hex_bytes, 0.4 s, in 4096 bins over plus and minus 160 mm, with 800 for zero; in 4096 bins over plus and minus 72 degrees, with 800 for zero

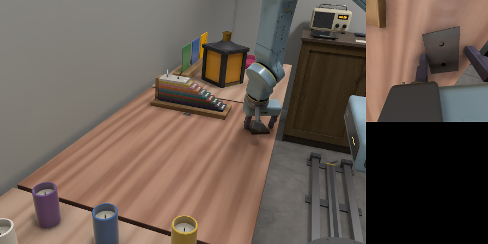R 223 444 906, -5 95 30, 99 0 15, 68. Base. Camera 459, 2 44 90, 100 -5 0

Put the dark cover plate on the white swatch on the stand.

7F48128168028037F4334800800800
